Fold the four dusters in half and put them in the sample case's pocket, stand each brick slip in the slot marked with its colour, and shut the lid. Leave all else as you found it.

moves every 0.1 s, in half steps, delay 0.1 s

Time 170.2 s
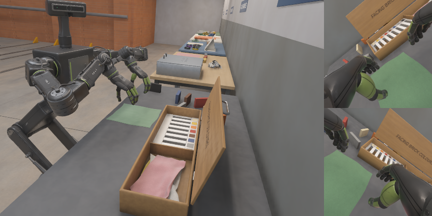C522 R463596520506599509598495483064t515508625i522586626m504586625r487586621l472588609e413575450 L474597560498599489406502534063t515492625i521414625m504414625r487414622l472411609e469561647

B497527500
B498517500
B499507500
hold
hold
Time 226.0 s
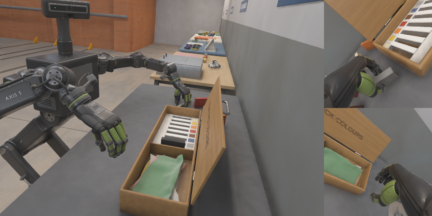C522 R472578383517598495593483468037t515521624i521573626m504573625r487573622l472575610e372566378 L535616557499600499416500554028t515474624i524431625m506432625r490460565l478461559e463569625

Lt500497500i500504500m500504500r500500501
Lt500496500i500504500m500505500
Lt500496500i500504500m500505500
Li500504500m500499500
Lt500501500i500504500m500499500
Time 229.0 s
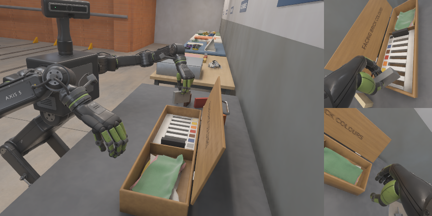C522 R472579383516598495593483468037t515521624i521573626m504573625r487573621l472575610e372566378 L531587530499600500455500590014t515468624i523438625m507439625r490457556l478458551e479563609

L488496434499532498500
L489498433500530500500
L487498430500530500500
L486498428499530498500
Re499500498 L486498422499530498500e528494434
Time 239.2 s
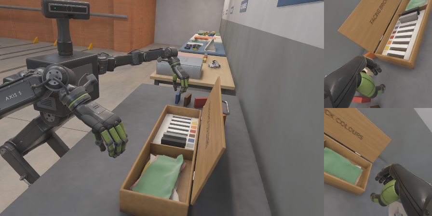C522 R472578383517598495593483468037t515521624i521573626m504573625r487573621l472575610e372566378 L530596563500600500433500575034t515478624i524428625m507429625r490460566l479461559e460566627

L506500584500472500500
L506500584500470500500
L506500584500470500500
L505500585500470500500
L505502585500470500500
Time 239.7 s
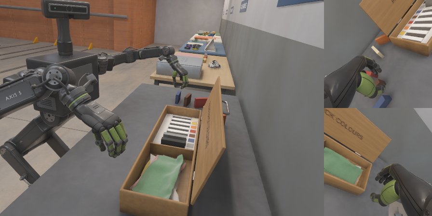C522 R472578383517598495593483468037t515521624i521573626m504573625r487573622l472575610e372566378 L532596586500600500416500554034t515478624i524428625m507429625r490460566l479461559e449564633

L506502584500470500500
L507502579500470500500
L506502569502474499500
L504500554502480499500
L501500538500484500500
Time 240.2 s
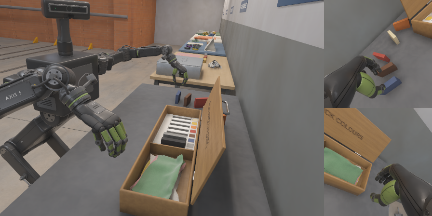C522 R472578383517598495593483468037t515521624i521573626m504573625r487573622l472575610e372566378 L534597606500600500405500530034t515478624i524428625m507429625r490460566l479461559e441562636

L501498523500490500500
hold
hold
hold
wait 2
L499500496
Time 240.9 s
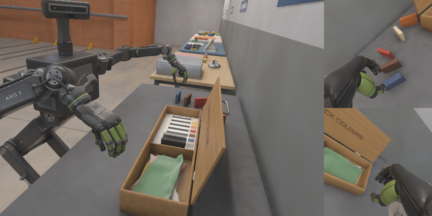C522 R472578383517598495593483468037t515521624i521573626m504573625r487573622l472575610e372566378 L535597610500600500403500525034t515478624i524428625m507429625r490460566l479461559e440562636

L500500494
hold
hold
hold
L500508500
L500518500
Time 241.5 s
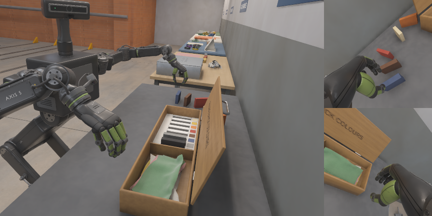C522 R472578383517598495593483468037t515521624i521573626m504573625r487573621l472575610e372566378 L535597610500600500403500525034t515478624i524428625m507429625r490460566l479461559e440562636

L502530499501500502500
L502540499i500499500
L500546497t500495500i499501500m500502500r500500499
L500548497t500501500i500499500m500499500r500499500
L500544500t500495499i499502500m500502499
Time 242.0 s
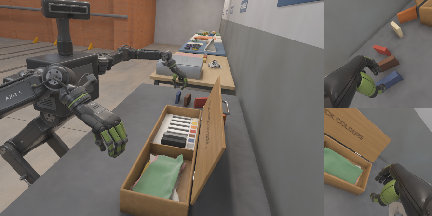C522 R472578383517598495593483468037t515521624i521573626m504573625r487573622l472575610e372566378 L535609609500600500403500525031t515475624i524429625m507430625r490460565l479461559e440562636

L500538500t500501500i500502500m500501500r500500501
L500528500t500496500i500501500m500502500r500501500
L500520500t501492499i500503500m500504500r500500498l500500498
L500508500t500502500i500500501m500499500r499500500l500500501
Lr500500501l500500501
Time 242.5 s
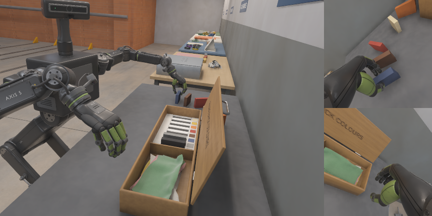C522 R472578383517598495593483468037t515521624i521573626m504573625r487573622l472575610e372566378 L535616609499600500403499525024t516470623i523431625m507432625r490460565l479461558e440562636

L499498498t499506501i500499500
Lt500501501i500501500m500500501
hold
Lt500495500i500505500m500504500
Lt500494500i500506500m500506500
Li500506500
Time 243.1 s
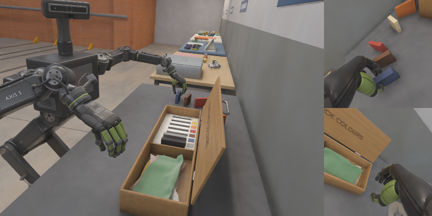C522 R472578383517598495593483468037t515521624i521573626m504573625r487573621l472575610e372566378 L535616609500600500403500525026t515473624i524433626m507432625r490460566l479461560e440562636

Lt500496500i500506500m500505500
Lt500496500i500501500m500506500
Lt499500500
Lt500495499i500505499m500502499
Lt501485495i499510497m499506496r500500498l500500498
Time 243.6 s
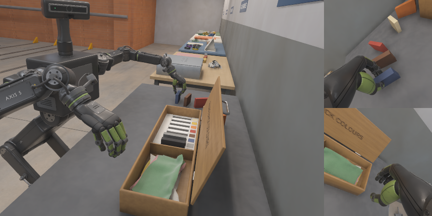C522 R472578383517598495593483468037t515521624i521573626m504573625r487573621l472575610e372566378 L535616609500600500403500525018t515470625i524437626m507438626r490460566l479461560e440562636

Lt503476491i498513496m499510495r500500497
Lt503473490i498513495m499511495l501500497
Li498514495m499512495r500500497l501499497
Lr500500497
Lr500500497l501500498
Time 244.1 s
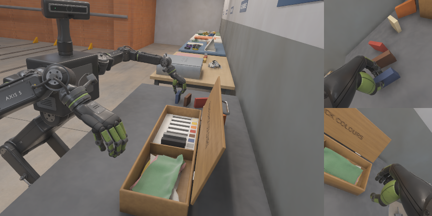C522 R472578383517598495593483468037t515521624i521573626m504573625r487573622l472575610e372566378 L535616609500600500403500525014t515468624i524439626m506439625r490460563l479460556e440562636

Li497514495r500500497l500500498
hold
L499496498m500511495r500500497l500500498
L500480500
L499460498r500499498l500499498
L499434496500502500500
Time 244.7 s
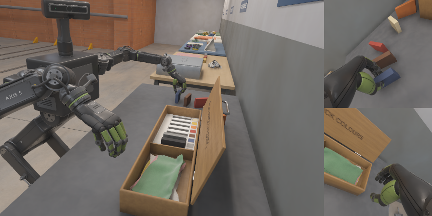C522 R472578383517598495593483468037t515521624i521573626m504573625r487573622l472575610e372566378 L535613609500600500403500525014t515468624i524439626m506439625r491460558l479460553e440562636

L498416491500504500500
L497414484500508500500r499499499l500499499
L495424473500512500500
L495438454500520500500
L495450439500528500500r500498499
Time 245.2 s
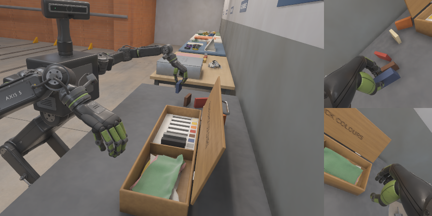C522 R472578383517598495593483468037t515521624i521573626m504573625r487573622l472575610e372566378 L535595605500600500405500531014t515468624i524439626m507439625r490459557l478458551e442562636

L494462429500534500500
L493474424500534500500
L493484427500534500500
L492488430500532500500e531500484
L492492430500530500500
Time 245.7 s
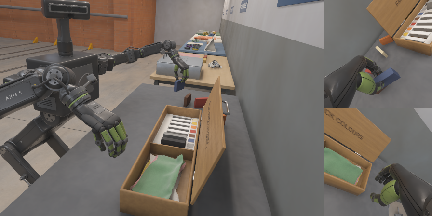C522 R472578383517598495593483468037t515521624i521573626m504573625r487573621l472575610e372566378 L533588587500600501419500559014t515468624i524439626m507439625r490457556l478458551e450564632

L493494427500530500500
L493496427500532500500
L493492427499532498500
L493492424499530498500
L492494423500530500500
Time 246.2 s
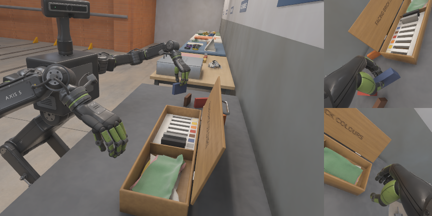C522 R472578383516598495593483468037t515521624i521573626m504573625r487573622l472575610e372566378 L531587565501600501441500581014t515468624i524439626m507439625r490457556l478458551e462566625

L492496423498530501500
Re502500499 L492496423498530501500e539486469
L492496420500530500500e539482466
L489494417499530498500e543492461
L489498414499530498500
